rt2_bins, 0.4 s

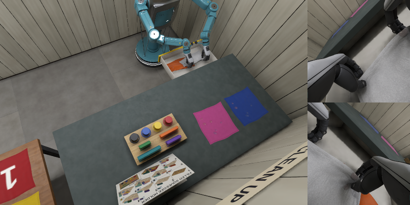R 682 -15 714, -1 0 -100, 100 0 -1, 18, tips 15 30 125, 21 64 125, 4 63 125. L 680 171 706, 0 0 -100, -100 1 0, 19, tips 15 -30 124, 21 -64 125, 4 -64 125. Base. Camera 1366 -852 2016, -34 25 -91, 48 87 6

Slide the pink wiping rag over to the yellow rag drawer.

0 134 128 130 128 128 128 178 128 124 128 128 132 128 128 132 128 132 128 130 128 128 128 176 128 131 128 128 125 128 128 126 128 128 128 128
